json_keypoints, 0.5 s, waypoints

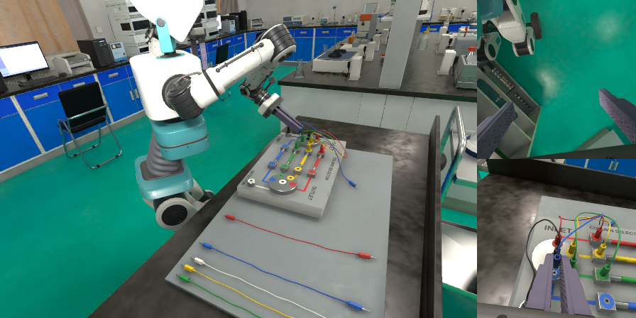R 475 -200 110, 50 -64 -58, -79 -61 0, 11. L 260 320 305, 0 0 -100, 0 100 0, 128. Base. Camera -91 -968 558, 31 79 -52, 91 -41 -8
{"right": {"points": [414.9, -122.6, 179.1, 487.0, -190.5, 109.6, 462.6, -209.3, 109.6]}, "left": {"points": [259.8, 320.0, 425.5, 259.8, 393.9, 305.5, 260.1, 245.9, 305.5]}, "base": [0.0, 0.0, 0.000]}

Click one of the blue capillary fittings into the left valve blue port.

{"right": {"points": [414.1, -123.0, 165.1, 481.9, -194.2, 95.7, 466.1, -206.5, 95.7]}, "left": {"points": [259.8, 320.0, 425.4, 259.8, 393.9, 305.4, 260.0, 245.9, 305.5]}}
